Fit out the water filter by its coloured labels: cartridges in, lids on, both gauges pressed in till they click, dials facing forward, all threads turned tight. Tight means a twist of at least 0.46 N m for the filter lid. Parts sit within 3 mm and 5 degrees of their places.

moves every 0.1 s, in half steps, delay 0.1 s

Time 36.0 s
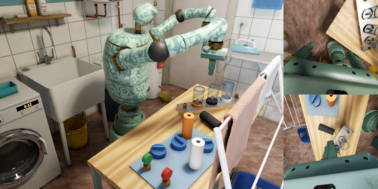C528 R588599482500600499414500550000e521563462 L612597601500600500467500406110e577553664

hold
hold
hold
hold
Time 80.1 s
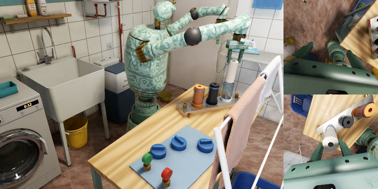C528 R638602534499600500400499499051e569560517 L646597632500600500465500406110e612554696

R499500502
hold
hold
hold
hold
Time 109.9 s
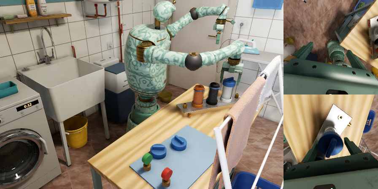C528 R638637534500600500592500462085e571590508 L646597632500600500465500406110e612554696

R497498501500392500500
R497498501500392500500
R500498500500394500500
R500498500500394500500
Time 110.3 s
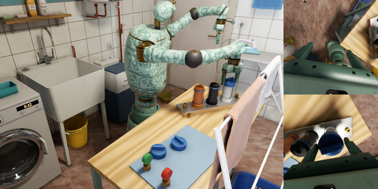C528 R638637534500600500591500541085e571587508 L646597632500600500465500406110e612554696

R499498502498398499500
R497498501498424499500
R497500501500454500500
R498500499500480500500
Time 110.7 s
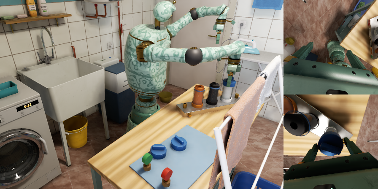C528 R638637535500600499542500591085e570583508 L646597632500600500465500406110e612554696

R500498500500494500500
R500498500
R500498500500500500480
hold
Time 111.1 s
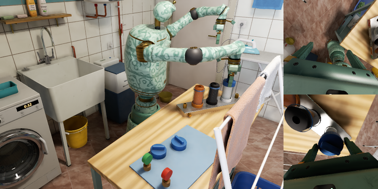C528 R638637535500600500532500595085e570583508 L646597632500600500465500406110e612554696

hold
hold
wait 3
R498498499500546500500
R498498499500592500500e501518498
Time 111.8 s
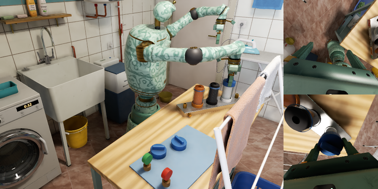C528 R638637535500600500533500595072e570583508 L646597632500600500465500406110e612554696

R498498499500608500500
R498498499500608500500
R498498499501608498500
R500498500501606498500
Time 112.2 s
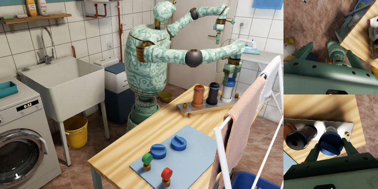C528 R638637535500600500588500547072e571587508 L646597632500600500465500406110e612554696

R500498500501606498500
R500498500501606498500
R500498500501608498500
R500498500501604498500
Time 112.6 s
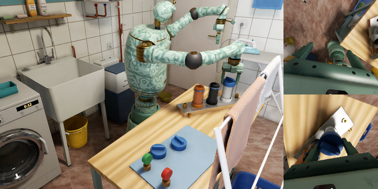C528 R638637535500600500595500468072e571590508 L646597632500600500465500406110e612554696

R500498500501588498500
R500498500501570498500
R501498498499552497500
R501498498499536497500
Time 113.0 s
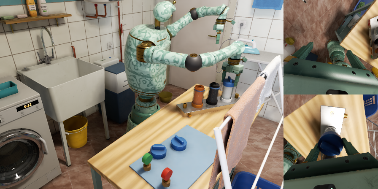C528 R638637535499600500554500416072e571593509 L646597632500600500465500406110e612554696

R501498498499520497500
hold
hold
R501498498499506497514
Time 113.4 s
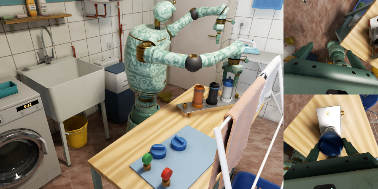C528 R638637535500600500542500409072e571593509 L646597632500600500465500406110e612554696

hold
hold
hold
R499498502500502500500
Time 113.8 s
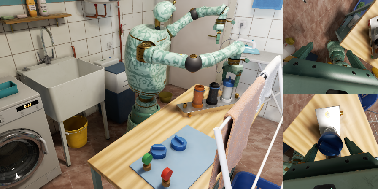C528 R638637534500600500540499408086e571594509 L646597632500600500465500406110e612554696

hold
hold
hold
R497470501
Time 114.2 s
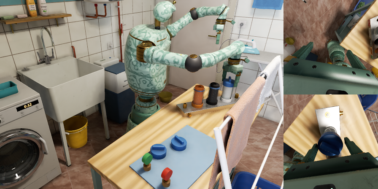C528 R638637534500600500539500408086e571593509 L646597632500600500465500406110e612554696

R497442501
R500434500
R500444500
R499466502
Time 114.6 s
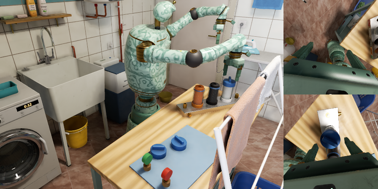C528 R638626534501600500539499408086e572587509 L645597632500600500465500406110e612554696

hold
hold
hold
B499498495
B497493482
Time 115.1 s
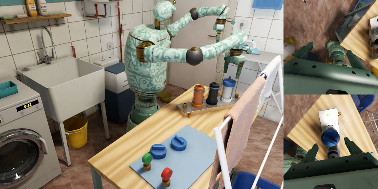C528 R638623535500600500539500408086e572584510 L646597632500600500465500406110e612554696

B495487464
B493482449
B491479442
R496498498 B491479442
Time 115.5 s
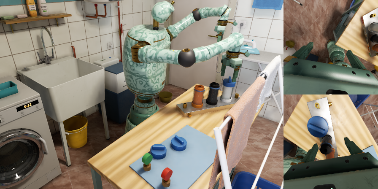C528 R626623518500600499530499404086e557584501 L643597615500600500455500410110e616554682

B492482449
B494487463
B497493481
hold
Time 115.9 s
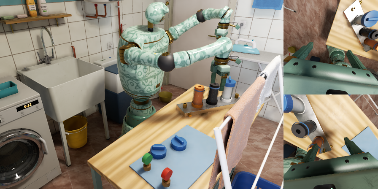C528 R602623496501600500515500401086e532584489 L634596588500600501442501418110e618554659

hold
hold
hold
R482508482500492500500
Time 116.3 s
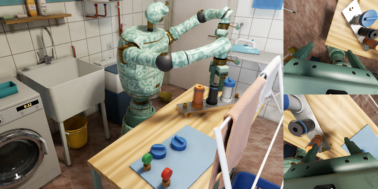C528 R602623495500600500514500401086e531584488 L634597588500600500442500419110e618554658

R465518466500482500500
R451528450500474500500
R441534438500470500500
R435536433500468500500
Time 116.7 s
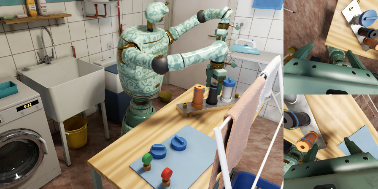C528 R597626490501600500523499403086e524586483 L634597588500600500442500419110e618554658

R436534434500466500500
R436534434500466500500
R436534434499466502500
R436536434499466502500
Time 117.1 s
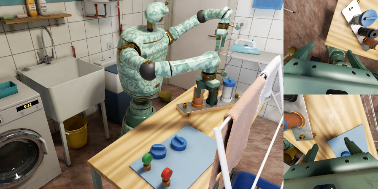C528 R581635473501600500549499413086e509590475 L634597588500600500442500419110e618554658

R436536434500468500503
R436534434500468500500
R436534434500468500500
R437536432500466500500
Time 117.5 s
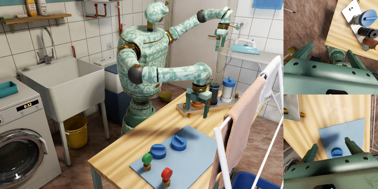C528 R567643458501600500570500429089e496593471 L634597588500600500442500419110e618554658

R438534435500466500500
R440536436499468502500
R441536438497470501500
R455528451498476499500
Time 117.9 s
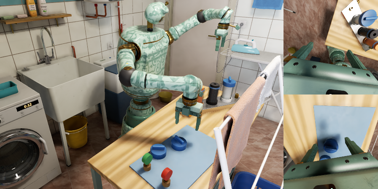C528 R554651444500600501586500449089e486595470 L634597588500600500442500419110e618554658

R469522467500484500500
R482514482500490500500
R491506491
hold
